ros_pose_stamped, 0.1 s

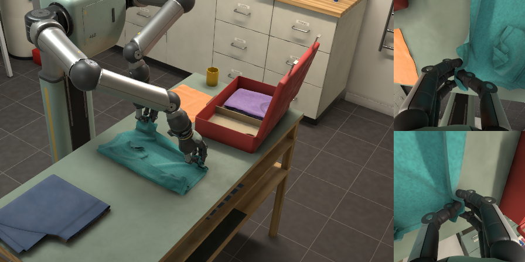R 654 -69 37, 12 40 -91, -2 92 40, 0, tips 0 -5 143, 23 3 144, 0 13 148, -23 2 144. L 392 -45 95, -1 18 -98, -10 -98 -18, 0, tips 0 5 142, 23 -3 144, 0 -13 148, -23 -2 144. Base. Camera 1433 -1299 1190, -44 69 -58, 82 57 5
right_pose: {position: {x: 0.6540, y: -0.0694, z: 0.0372}, orientation: {x: 0.000, y: 0.977, z: 0.205, w: 0.060}}
right_gripper: {position: 0.0005}
right_thumb: {thumb_x: 0.0000, thumb_y: -0.0048, thumb_z: 0.1426}
right_index: {index_x: 0.0230, index_y: 0.0025, index_z: 0.1445}
right_middle: {middle_x: 0.0000, middle_y: 0.0134, middle_z: 0.1481}
right_ring: {ring_x: -0.0230, ring_y: 0.0017, ring_z: 0.1437}
left_pose: {position: {x: 0.3923, y: -0.0449, z: 0.0947}, orientation: {x: -0.994, y: 0.052, z: 0.008, w: 0.093}}
left_gripper: {position: 0.0003}
left_thumb: {thumb_x: 0.0000, thumb_y: 0.0048, thumb_z: 0.1424}
left_index: {index_x: 0.0230, index_y: -0.0033, index_z: 0.1442}
left_middle: {middle_x: 0.0000, middle_y: -0.0132, middle_z: 0.1480}
left_ring: {ring_x: -0.0230, ring_y: -0.0017, ring_z: 0.1440}
base: {forward: 0.0000, left: 0.0000, turn_left: 0.000}

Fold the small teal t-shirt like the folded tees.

right_pose: {position: {x: 0.6541, y: -0.0706, z: 0.0371}, orientation: {x: 0.000, y: 0.975, z: 0.214, w: 0.061}}
right_gripper: {position: 0.0000}
right_thumb: {thumb_x: 0.0000, thumb_y: 0.0038, thumb_z: 0.1383}
right_index: {index_x: 0.0230, index_y: 0.0007, index_z: 0.1434}
right_middle: {middle_x: 0.0000, middle_y: 0.0006, middle_z: 0.1436}
right_ring: {ring_x: -0.0230, ring_y: 0.0017, ring_z: 0.1434}
left_pose: {position: {x: 0.3922, y: -0.0498, z: 0.0954}, orientation: {x: -0.994, y: 0.043, z: 0.004, w: 0.097}}
left_gripper: {position: 0.0000}
left_thumb: {thumb_x: 0.0000, thumb_y: -0.0037, thumb_z: 0.1382}
left_index: {index_x: 0.0230, index_y: -0.0019, index_z: 0.1435}
left_middle: {middle_x: 0.0000, middle_y: -0.0007, middle_z: 0.1436}
left_ring: {ring_x: -0.0230, ring_y: -0.0021, ring_z: 0.1439}
base: {forward: 0.0000, left: 0.0002, turn_left: 0.001}
